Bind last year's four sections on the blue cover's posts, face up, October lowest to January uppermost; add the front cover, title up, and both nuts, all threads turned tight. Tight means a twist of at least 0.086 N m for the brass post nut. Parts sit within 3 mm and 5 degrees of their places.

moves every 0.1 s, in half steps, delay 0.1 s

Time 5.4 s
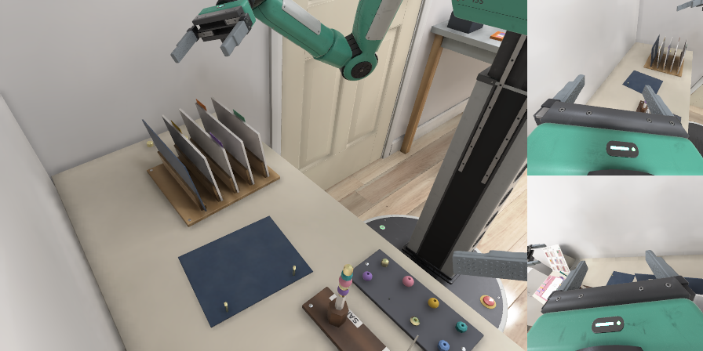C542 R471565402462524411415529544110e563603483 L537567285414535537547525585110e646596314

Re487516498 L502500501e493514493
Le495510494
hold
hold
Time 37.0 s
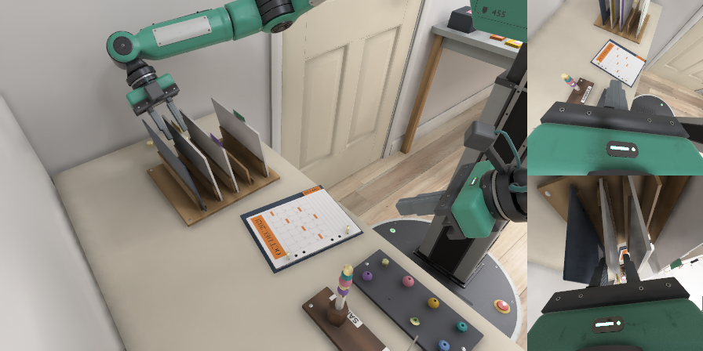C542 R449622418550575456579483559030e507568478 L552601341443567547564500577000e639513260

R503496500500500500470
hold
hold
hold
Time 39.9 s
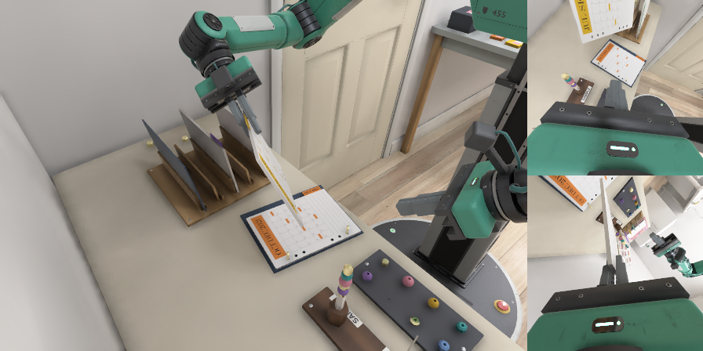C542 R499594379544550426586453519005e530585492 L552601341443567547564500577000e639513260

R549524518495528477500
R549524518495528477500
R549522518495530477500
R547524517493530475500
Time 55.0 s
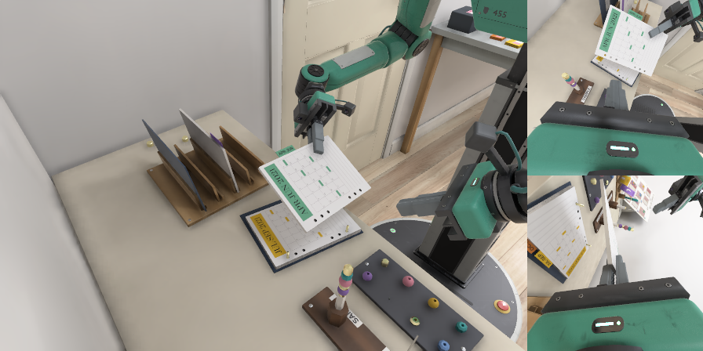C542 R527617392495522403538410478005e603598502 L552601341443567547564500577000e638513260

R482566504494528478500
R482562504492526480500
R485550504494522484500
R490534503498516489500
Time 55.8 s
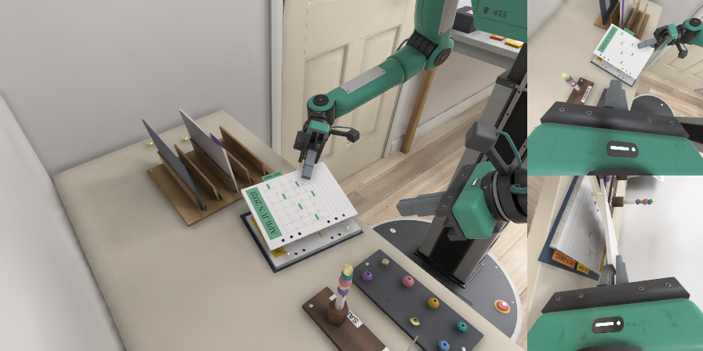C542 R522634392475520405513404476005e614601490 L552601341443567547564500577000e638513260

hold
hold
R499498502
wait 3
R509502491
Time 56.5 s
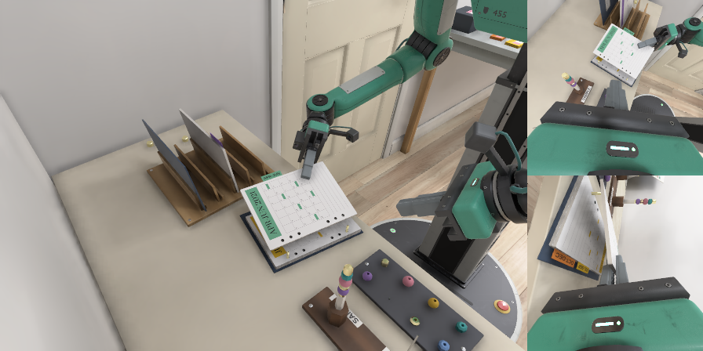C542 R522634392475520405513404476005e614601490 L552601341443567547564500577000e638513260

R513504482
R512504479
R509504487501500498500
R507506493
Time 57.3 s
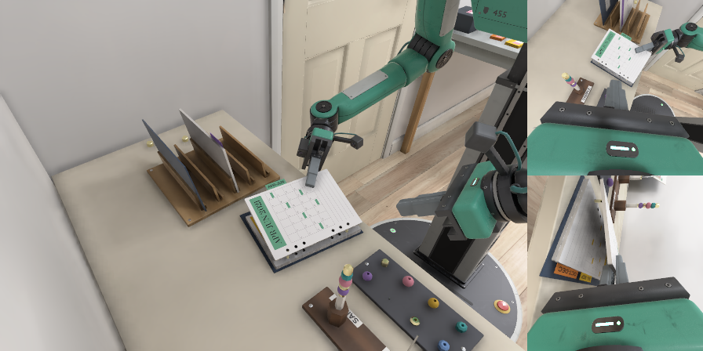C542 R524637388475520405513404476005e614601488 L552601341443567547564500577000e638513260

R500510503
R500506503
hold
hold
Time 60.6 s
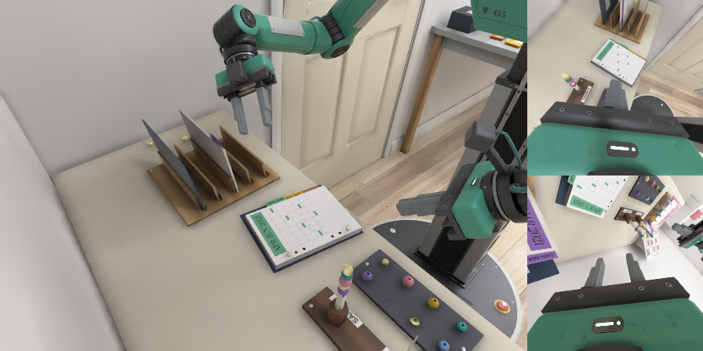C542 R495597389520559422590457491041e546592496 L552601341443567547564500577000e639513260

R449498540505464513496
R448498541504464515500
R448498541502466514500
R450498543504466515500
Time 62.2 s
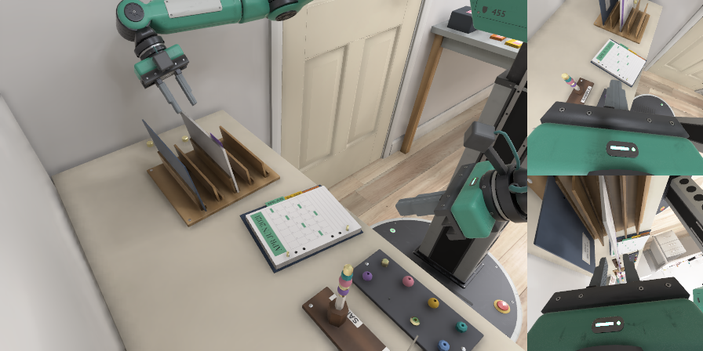C542 R456607424549575456579483559029e512565492 L552601341443567547564500577000e639513260

R503498500
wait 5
R504496498
hold
R506496499
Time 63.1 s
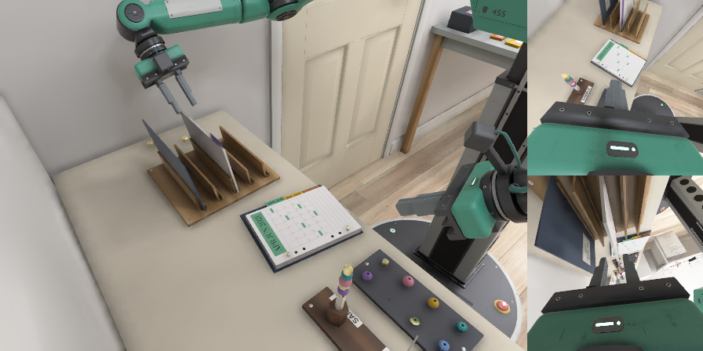C542 R456607424549575456579483559029e512565492 L552601341443567547564500577000e639513260

hold
hold
R504516501
R508534503
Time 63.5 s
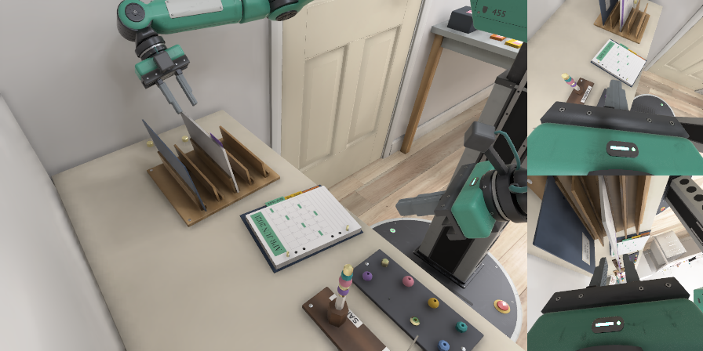C542 R456607424549575456579483559029e512566492 L552601341443567547564500577000e639513260

R512550504500498500500
R512552504
R509548504
R506536505
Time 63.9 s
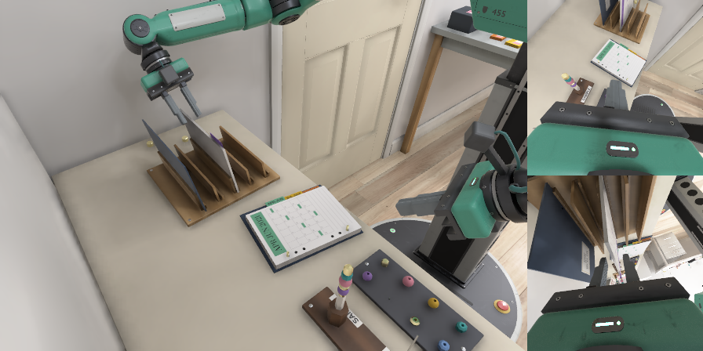C542 R457616424550575456579483559029e513568491 L552601341443567547564500577000e639513260

R506520502
hold
hold
R503496500500500500471
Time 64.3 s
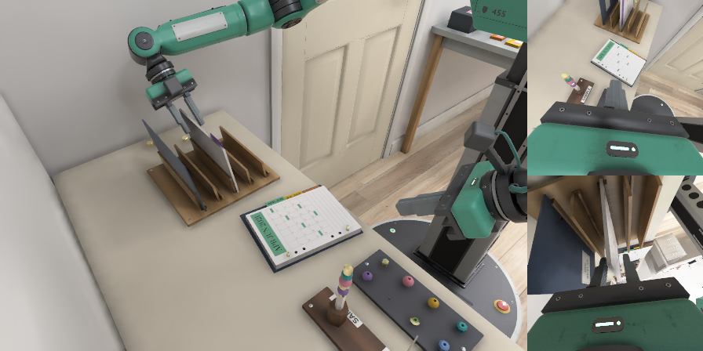C542 R458622425550575456579483559029e514570490 L552601341443567547564500577000e639513260

hold
hold
hold
hold
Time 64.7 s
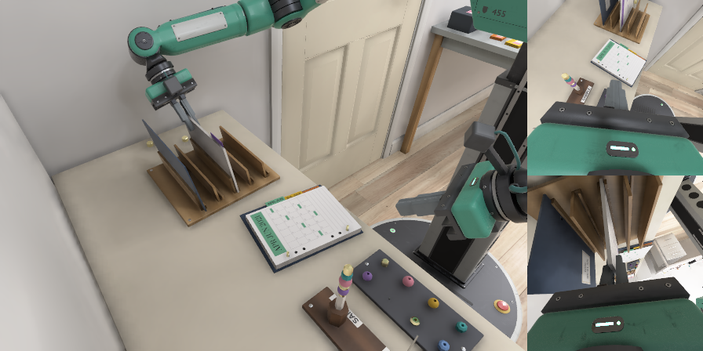C542 R458622425550575456579483559005e514570490 L552601341443567547564500577000e639513260

hold
R501476498
R499454494
R502430480
R515420462
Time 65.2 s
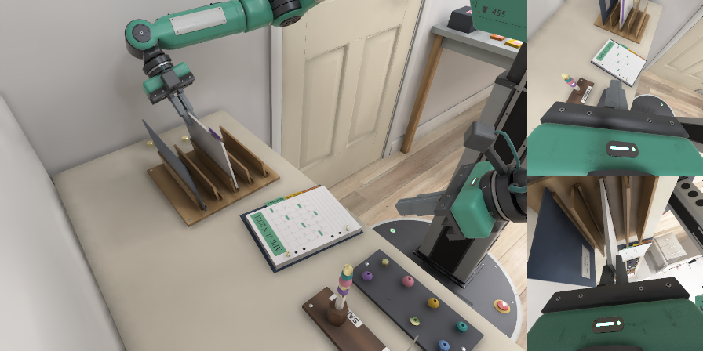C542 R458614423549575457579483559005e513568491 L552601341443567547564500577000e639513260

R530424441
R545436424
R553444415
R556448415
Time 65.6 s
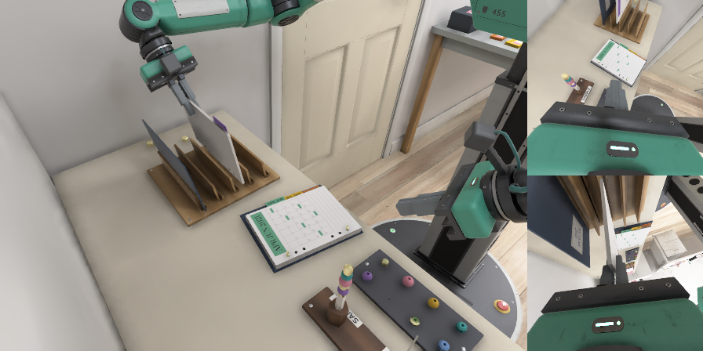C542 R464602411549576457579483559005e513568490 L552601341443567547564500577000e639513260

R556448415
R555448416
R556448415
R557450418500502497500
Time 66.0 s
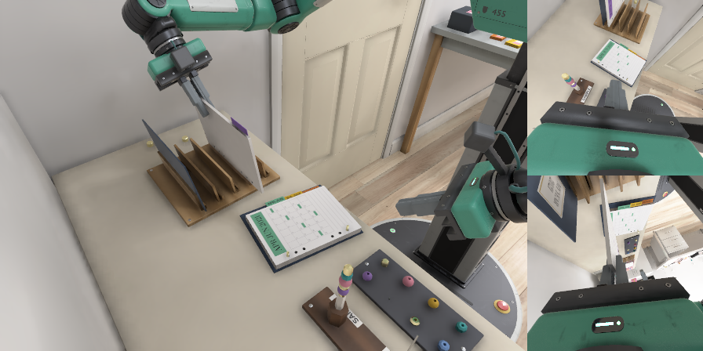C542 R475591394549576457579483559005e512571484 L552601341443567547564500577000e639513260

R563460429497510490500
R568476443494520484500
R563496471492526480500
R553512494494528478500
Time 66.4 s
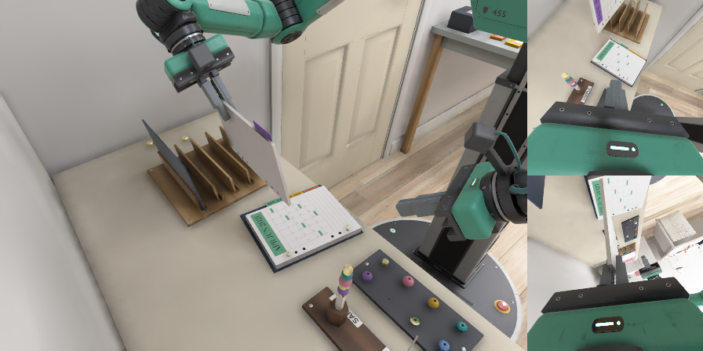C542 R488585380550571450583478552005e513575478 L552601341443567548564500577000e639513260

R546520508495530477500
R542522510493530475500
R542522510493530475500
R542522510493530475500
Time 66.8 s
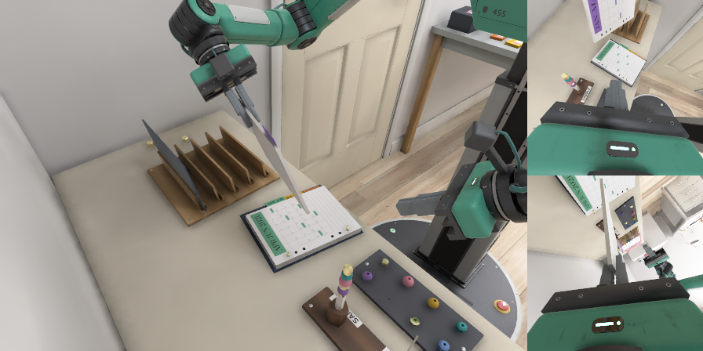C542 R497589381549560436587465534005e523582486 L552601341443567547564500577000e639513260

R542522510495528477500
R541524512495528477500
R541524512495528477500
R541522512493530475500
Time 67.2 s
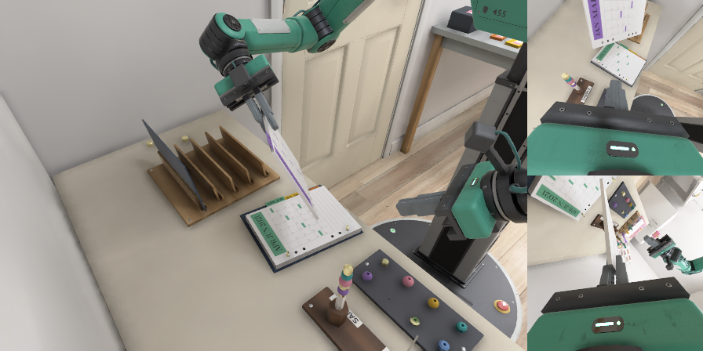C542 R506595383542548423585449515005e541589496 L552601341443567547564500577000e639513260

R542522510493530475500
R539524511493530475500
R539524511495528477500
R539524514495528477500
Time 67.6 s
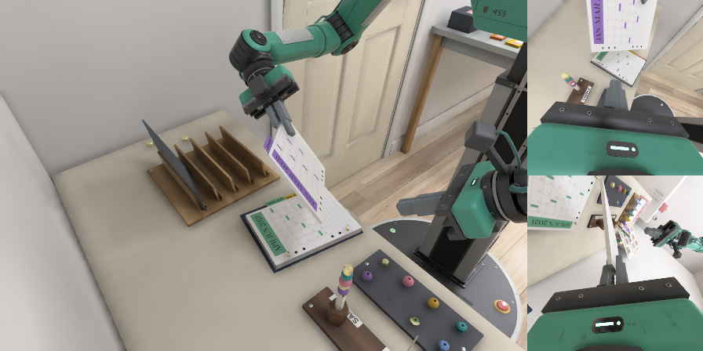C542 R513600385533538414578437502005e554593501 L552601341443567547564500577000e639513260

R539522514495530477500
R538524512492530477500
R538524512492530477500
R537526514493528475500
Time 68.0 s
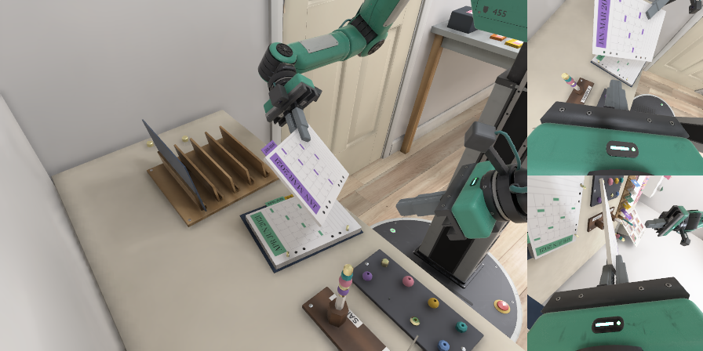C542 R520605388520530407565424490005e573596505 L552601341443567547564500577000e638513260

R532530513495530477500
R526534511495530477500
R519540511495530477500
R513546509495530477500
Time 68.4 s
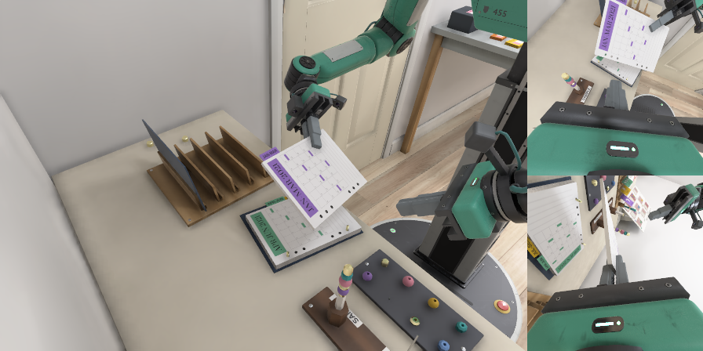C542 R526612391504524403547414480005e592597505 L552601341443567547564500577000e638513260

R501554508495530477500
R493562507493530475500
R484566506494528478500
R482564504494526481500
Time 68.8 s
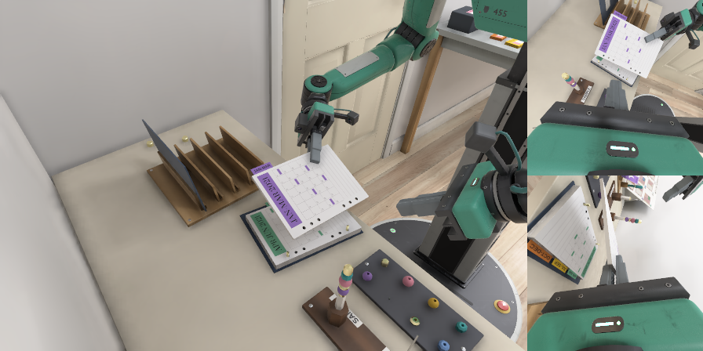C542 R525626392485521403524406476005e609598497 L552601341443567547564500577000e638513260

R485552504496520485500
R490536503497514488500
R494516501499508494500
R499504502
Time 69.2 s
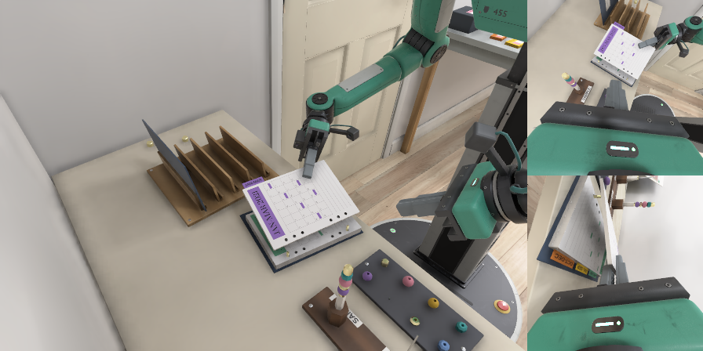C542 R522634392476520405513404476005e612600493 L552601341443567547564500577000e638513260

hold
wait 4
R500498503
hold
hold
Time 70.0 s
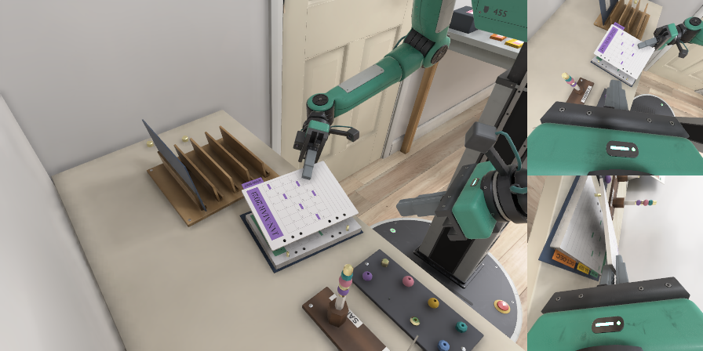C542 R522634392476521405513404475005e612600492 L552601341443567547564500577000e638513260

hold
R504502491
R510504480
R511504478
R509504484498502499500
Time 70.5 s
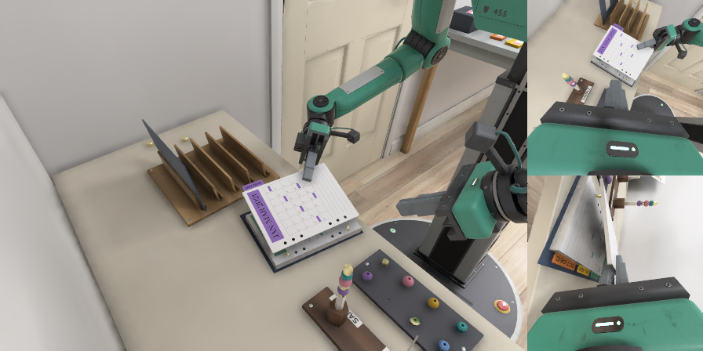C542 R523635390476521405513404475005e612600491 L552601341443567547564500577000e638513260

R505504494
R501506498
R502508501
R502508501
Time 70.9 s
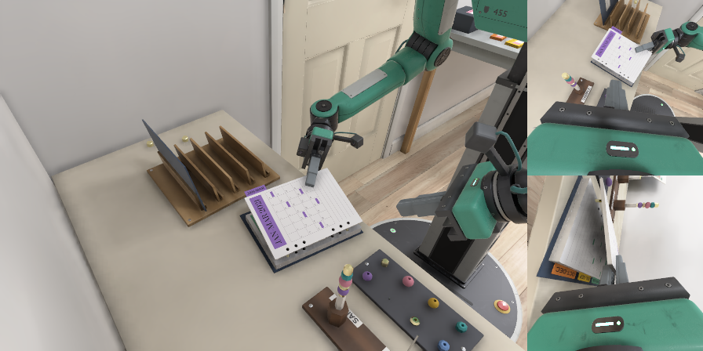C542 R524636388475521405512404476005e613601489 L552601341443567547564500577000e638513260

R502510501
R499510502
R500506503
hold
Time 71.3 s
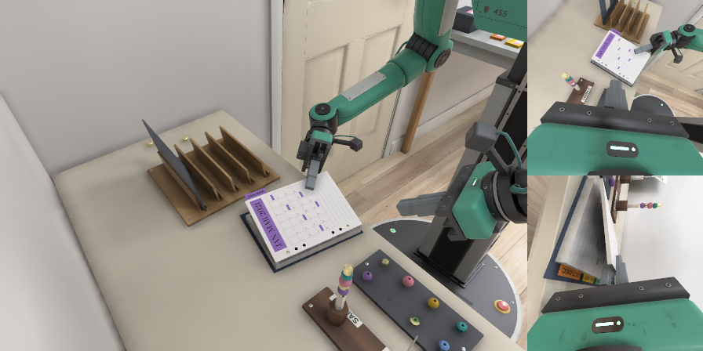C542 R524639388475520405512404476005e613601488 L552601341443567547564500577000e638513260

hold
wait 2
R500498503505500504518
R500496503513500507536
R502498501519500508500
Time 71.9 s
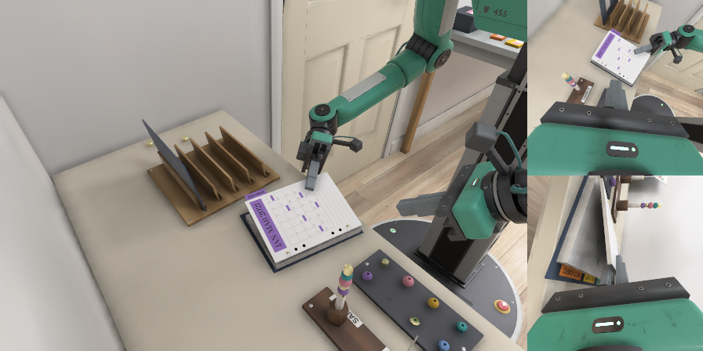C542 R524639388475521405513404475006e613601488 L552601341443567547564500577000e638513260

R503500500523500512523
R504502501527500514500
R503504502529500514500
R502504511526500511500
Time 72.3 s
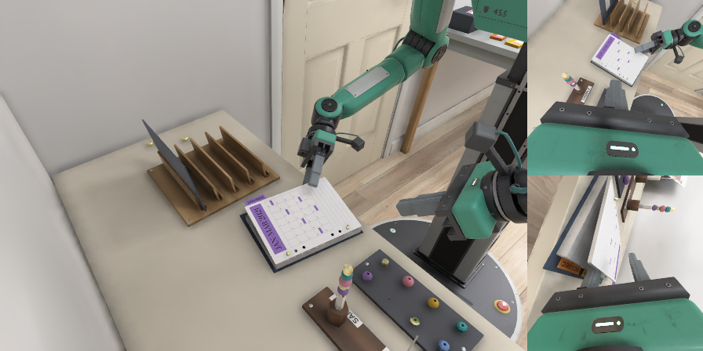C542 R524639388472536411522412458051e612600493 L552601341443567547564500577000e638513260

R502502521520500510500
R504498532514500508500
R506490536514498508500
R517464532516498509500
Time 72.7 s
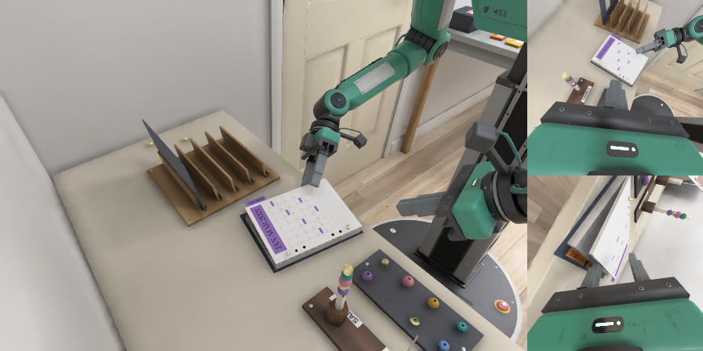C542 R524640392470545416527419447051e613598495 L552601341443567547564500577000e638513260

R523436519517498510500
R512416494516490512500
R491408471512480514500e459522485
R472410453508472513500
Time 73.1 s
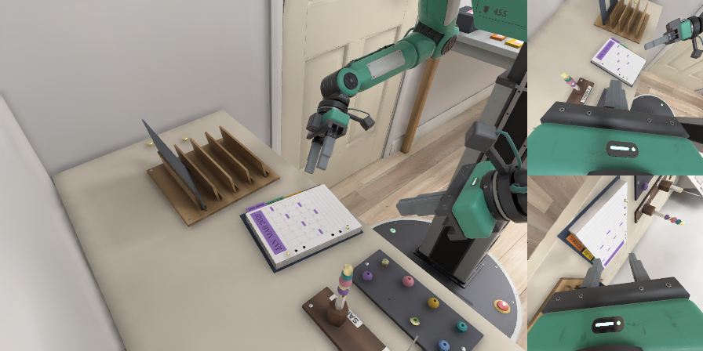C542 R527628396469553421534429439051e618596496 L553601341443567547564500577000e638513260

R463414446505468514500
R457418447502466514500
R455422450502466514497
R450436464502464514500e354506487
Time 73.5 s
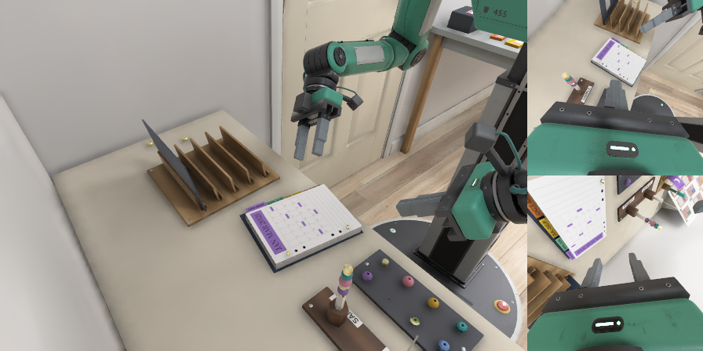C542 R520610385481554418554436445051e595603494 L552601341443567547564500577000e638513260

R446446476502464514500
R441460490502464514500
R438470500504464515497
R434478509504464515500
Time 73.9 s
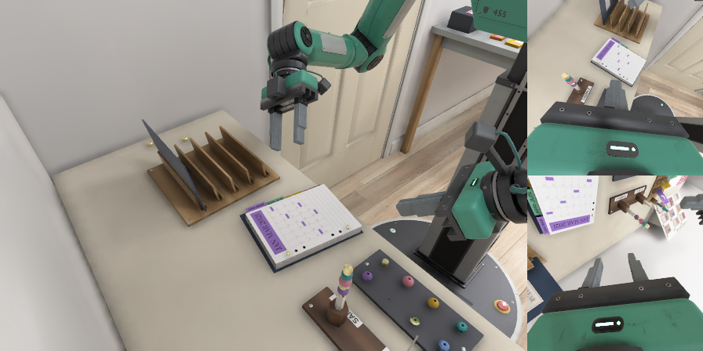C542 R509599379497555416572443460048e567602492 L552601341443567547564500577000e638513260

R432486515503464512500
R432492520502464514500
R431494524502464514496e421468487
R431496527504464515500e425468481
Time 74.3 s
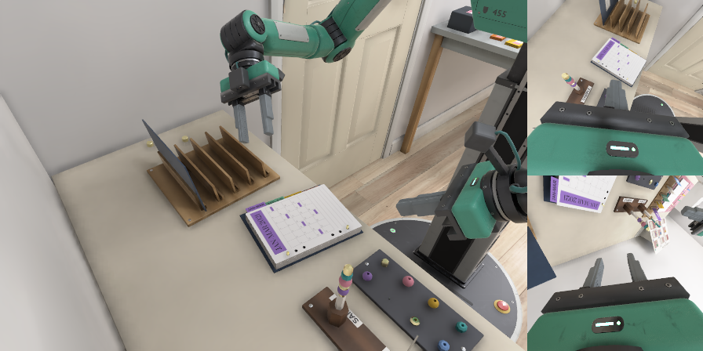C542 R495597382513557419585452480045e546594493 L552601341443567547564500577000e639513260

R430496526504464515500
R430496526504466515500
R429496527504466515496
R431498527504464515500
